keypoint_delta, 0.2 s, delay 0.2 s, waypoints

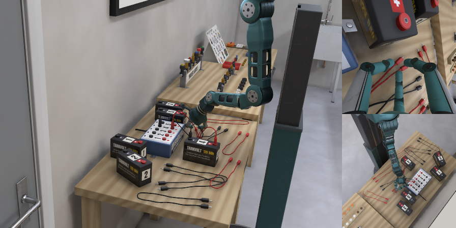R 182 840 1854, 0 75 67, 86 -34 37, 27, tips 0 -22 153, 19 11 152, -18 11 152. Base. Camera 888, 3 39 92, 100 -6 0

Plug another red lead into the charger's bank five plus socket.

R513505508468501488467498507t500500499i501500500m500500500 B500500500
